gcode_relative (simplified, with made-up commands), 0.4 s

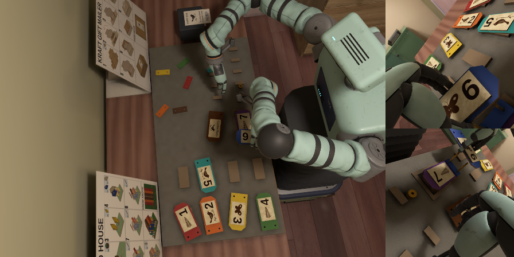R 442 -185 95, 1 -10 -99, -12 99 -10, 48, tips 13 -2 104, 12 81 104, 5 37 62. L 351 50 95, 0 3 -100, -17 -99 -3, 56, tips 13 -6 104, 18 -74 105, 3 -74 105. Base. Camera 561 431 1248, 1 -36 -93, -99 11 -5

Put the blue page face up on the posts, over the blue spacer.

T1 G91 G1 X34.5 Y-93.5 Z-27.1 A-2.0 B-0.2 C2.2 S48.2
T2 G91 G1 X5.5 Y-33.0 Z-1.0 A-0.3 B-0.1 C-32.9 S41.5
